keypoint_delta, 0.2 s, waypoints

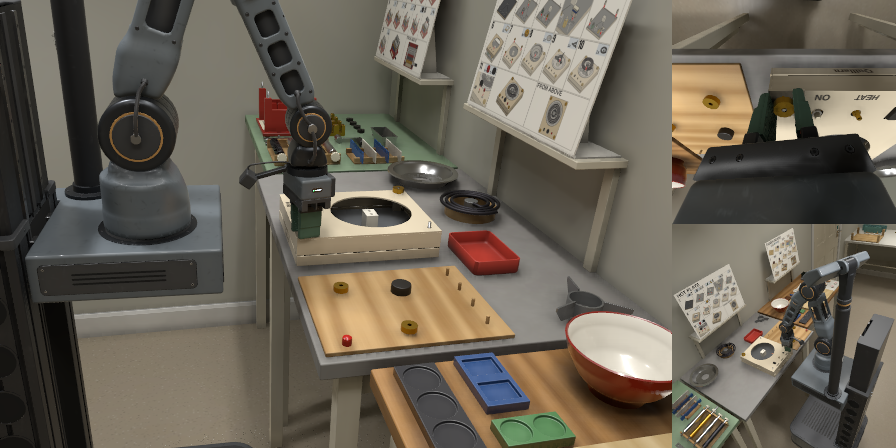R -34 429 975, 0 100 0, -40 0 92, 24. Base. Camera 501, 2 40 92, 100 -5 0

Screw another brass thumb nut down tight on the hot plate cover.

R500500500506501486494501513 B500500500
